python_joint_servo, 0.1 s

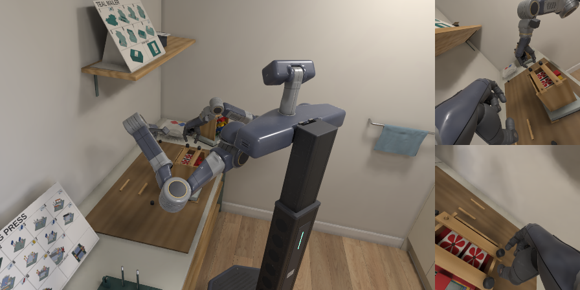R joints 5 70 -62 84 48 -81 28, 515 96 251, 0 0 -100, 77 63 0, 18, tips 15 24 124, 15 71 126, 6 43 74, -10 40 66, -22 39 60. L joints 96 82 -63 95 121 -80 -43, 402 379 357, 18 -19 -97, -68 68 -26, 19, tips 16 -23 107, 17 -71 107, 6 -43 74, -10 -40 66, -21 -39 60. Torso joints 619. Base. Camera -642 948 1024, 65 -59 -48, -63 -77 9
right.servo_j([0.080, 1.228, -1.084, 1.475, 0.831, -1.414, 0.488])
right.gripper.move(0.018)
right.move_thumb(0.015, 0.024, 0.124)
right.move_index(0.015, 0.071, 0.126)
right.move_middle(0.006, 0.043, 0.074)
right.move_ring(-0.010, 0.040, 0.066)
right.move_little(-0.022, 0.039, 0.060)
left.servo_j([1.682, 1.430, -1.097, 1.661, 2.117, -1.404, -0.758])
left.gripper.move(0.019)
left.move_thumb(0.016, -0.023, 0.107)
left.move_index(0.017, -0.071, 0.107)
left.move_middle(0.006, -0.043, 0.074)
left.move_ring(-0.010, -0.040, 0.066)
left.move_little(-0.021, -0.039, 0.060)
torso.move(0.619)
base.move(0.000, 0.000, 0.000)

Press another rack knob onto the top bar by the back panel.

right.servo_j([0.053, 1.231, -1.083, 1.421, 0.826, -1.387, 0.472])
right.move_index(0.015, 0.070, 0.126)
left.servo_j([1.681, 1.428, -1.099, 1.660, 2.116, -1.403, -0.758])
left.move_index(0.016, -0.071, 0.108)
left.move_ring(-0.010, -0.041, 0.065)
